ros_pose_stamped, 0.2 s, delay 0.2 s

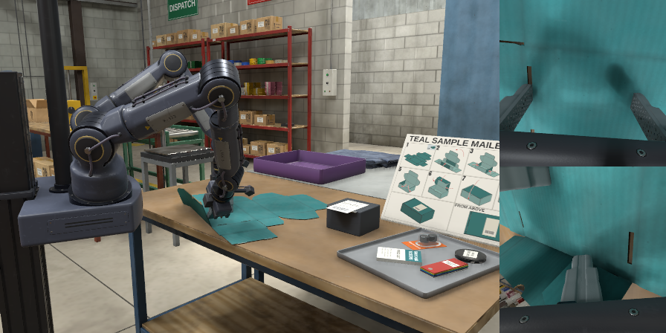R 393 -40 28, -6 71 -71, 1 -71 -71, 0. L 482 93 15, 0 0 -100, 1 -100 0, 109. Base. Camera 21 -1326 443, 36 91 -19, 93 -37 -2
right_pose: {position: {x: 0.3932, y: -0.0402, z: 0.0283}, orientation: {x: -0.923, y: -0.016, z: 0.027, w: 0.383}}
right_gripper: {position: 0.0000}
left_pose: {position: {x: 0.4816, y: 0.0932, z: 0.0149}, orientation: {x: -1.000, y: -0.007, z: -0.001, w: 0.000}}
left_gripper: {position: 0.1093}
base: {forward: 0.0000, left: 0.0000, turn_left: 0.000}

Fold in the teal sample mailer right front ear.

right_pose: {position: {x: 0.4155, y: -0.0601, z: 0.0354}, orientation: {x: -0.924, y: -0.017, z: 0.025, w: 0.381}}
left_pose: {position: {x: 0.4808, y: 0.0938, z: 0.0070}, orientation: {x: -1.000, y: -0.003, z: -0.001, w: 0.000}}
base: {forward: 0.0001, left: 0.0000, turn_left: 0.000}
